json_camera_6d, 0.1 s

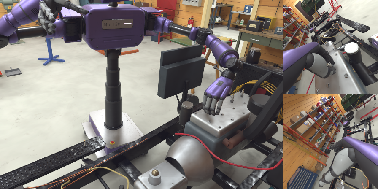R -365 -393 1083, 78 52 -33, -59 48 -65, 168, tips 26 -19 216, 37 182 218, 7 183 219, -22 184 213, -49 181 180. L 466 103 1496, -3 87 49, 76 -30 58, 15, tips 26 -59 218, 37 -101 219, 6 -100 219, -22 -99 213, -48 -103 191. Camera 1677, 5 -88 -47
{"right": {"position": [-0.365, -0.393, 1.083], "rotation": [0.182, -0.704, -0.687, -0.593, 0.479, -0.648], "gripper": 0.168, "thumb": [0.026, -0.019, 0.216], "index": [0.037, 0.182, 0.218], "middle": [0.007, 0.183, 0.219], "ring": [-0.022, 0.184, 0.213], "little": [-0.049, 0.181, 0.180]}, "left": {"position": [0.466, 0.103, 1.496], "rotation": [-0.650, -0.391, 0.651, 0.759, -0.297, 0.579], "gripper": 0.015, "thumb": [0.026, -0.059, 0.218], "index": [0.037, -0.101, 0.219], "middle": [0.006, -0.100, 0.219], "ring": [-0.022, -0.099, 0.213], "little": [-0.048, -0.103, 0.191]}}

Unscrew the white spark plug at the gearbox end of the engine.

{"right": {"position": [-0.365, -0.393, 1.084], "rotation": [0.181, -0.704, -0.687, -0.595, 0.478, -0.646], "gripper": 0.168, "thumb": [0.026, -0.018, 0.216], "index": [0.037, 0.182, 0.218], "middle": [0.007, 0.183, 0.219], "ring": [-0.022, 0.184, 0.213], "little": [-0.049, 0.181, 0.180]}, "left": {"position": [0.465, 0.102, 1.495], "rotation": [-0.821, -0.301, 0.486, 0.570, -0.369, 0.734], "gripper": 0.000, "thumb": [0.027, -0.067, 0.216], "index": [0.036, -0.099, 0.218], "middle": [0.007, -0.098, 0.218], "ring": [-0.022, -0.097, 0.213], "little": [-0.048, -0.100, 0.191]}}
